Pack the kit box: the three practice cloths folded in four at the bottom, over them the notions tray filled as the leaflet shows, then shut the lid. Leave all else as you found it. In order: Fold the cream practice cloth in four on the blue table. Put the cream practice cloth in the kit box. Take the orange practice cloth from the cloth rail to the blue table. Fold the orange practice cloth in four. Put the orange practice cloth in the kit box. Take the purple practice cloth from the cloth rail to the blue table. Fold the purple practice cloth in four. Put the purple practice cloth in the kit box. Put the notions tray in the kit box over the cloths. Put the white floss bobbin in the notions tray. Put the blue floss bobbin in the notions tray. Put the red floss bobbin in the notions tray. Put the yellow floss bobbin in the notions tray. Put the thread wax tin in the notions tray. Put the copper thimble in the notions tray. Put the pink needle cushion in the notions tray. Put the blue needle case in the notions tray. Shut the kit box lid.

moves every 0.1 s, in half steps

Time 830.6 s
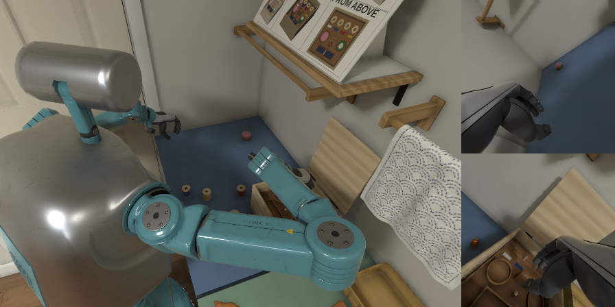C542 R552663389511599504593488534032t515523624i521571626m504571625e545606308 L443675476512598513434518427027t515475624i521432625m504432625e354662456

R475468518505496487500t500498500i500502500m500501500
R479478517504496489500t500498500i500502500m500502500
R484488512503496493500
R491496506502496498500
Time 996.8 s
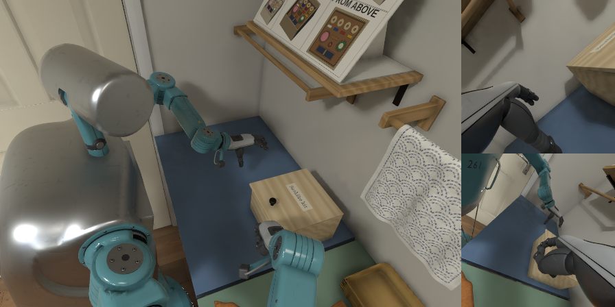C542 R524653332500600500495500600000t533578594i529610621m505540564e504616242 L525671440542589519420546462096t515510624i522395625m504396626e439623477

L503500503
hold
hold
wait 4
Rt500490511i498500501m500499507
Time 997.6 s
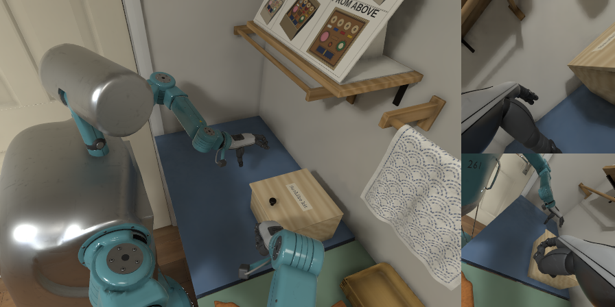C542 R524653332500600500495500600000t533578595i529610621m505540564e504616242 L525671440541589519420546462096t515512623i521395624m504394626e439623477

Rt496471525i495496503m500504532
Rt490436530i494496503m499527553
Rt486430519i494494503m499559550
Rt487442504i497498500
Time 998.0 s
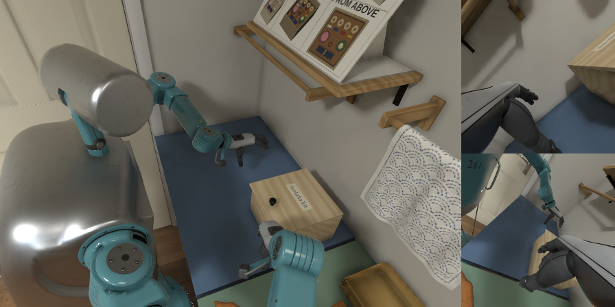C542 R524653332500600500495500600065t522512627i522605624m504579624e504616242 L525671440541589519420546462096t515512623i521395624m504394626e439623477

Rt491469497i498500500
Rt496484496m500518499
Rt498493498
hold
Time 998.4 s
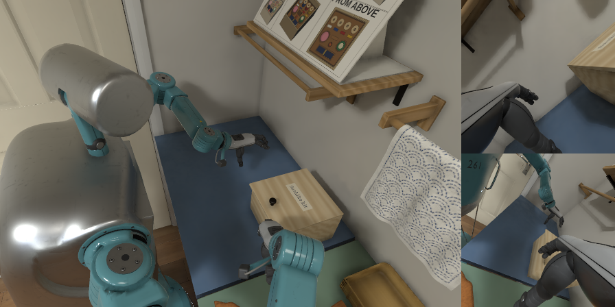C542 R524653332500600500495500600096t515488623i521606624m504605625e504616242 L525671440541589519420546462096t515512623i521395624m504394626e439623477

hold
hold
hold
hold
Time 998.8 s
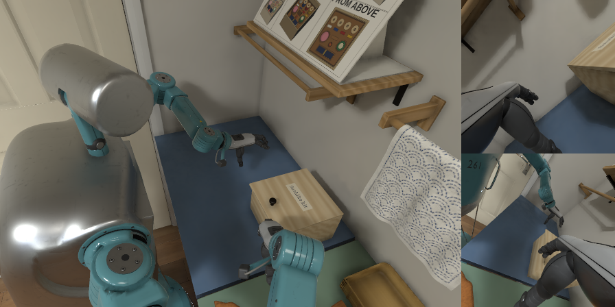C542 R524653332500600500495500600096t515488623i521606624m504606625e504616242 L525671440541589519420546462096t515512623i521395624m504394626e439623477

hold
hold
hold
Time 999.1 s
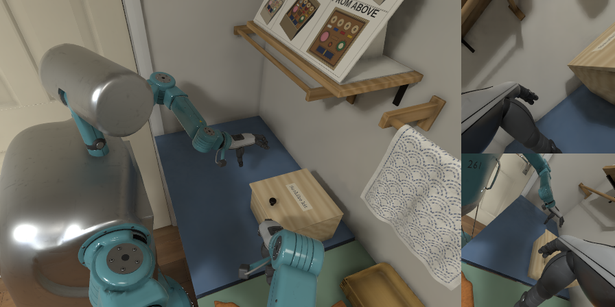C542 R524653332500600500495500600096t515488623i521606624m504606625e504616242 L525671440541589519420546462096t515512623i521395624m504394626e439623477

hold
hold
hold
hold
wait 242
done
